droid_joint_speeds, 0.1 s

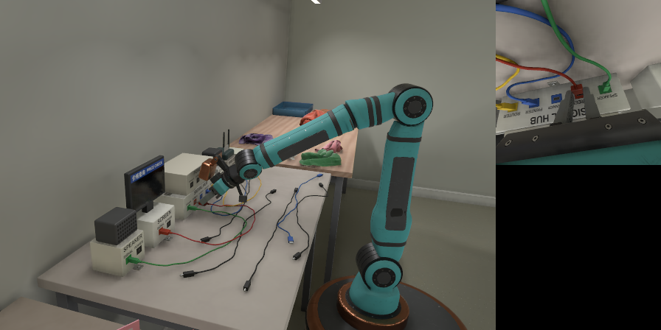R joints -32 -5 125 -32 19 41, 627 314 49, 68 22 -70, -32 95 0, 19. Camera -219 1263 602, 54 -78 -31, -81 -58 4

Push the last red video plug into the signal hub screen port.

[0.01, 0.04, -0.04, 0.02, -0.01, -0.02, 1.00]
